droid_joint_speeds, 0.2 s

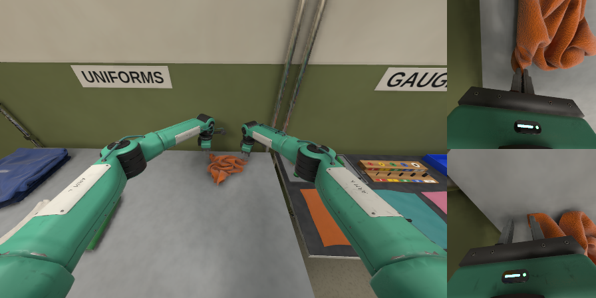R joints 78 7 -94 33 86 -75 -40, 806 -143 816, 4 -2 -100, -92 39 -5, 35. L joints 79 10 -88 47 -98 84 -50, 767 91 869, 0 1 -100, -100 -3 0, 3. Torso joints 640. Base. Head 0 40. Camera 142 0 1441, 76 0 -65, 0 -100 0

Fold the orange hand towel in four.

[0.06, -0.03, 0.09, -0.10, 0.09, -0.21, -0.12, 0.69, 0.00, 0.01, 0.00, 0.02, 0.00, 0.00, 0.01, 1.00, 0.000, 0.000, 0.000, 0.00, 0.00, 0.00]
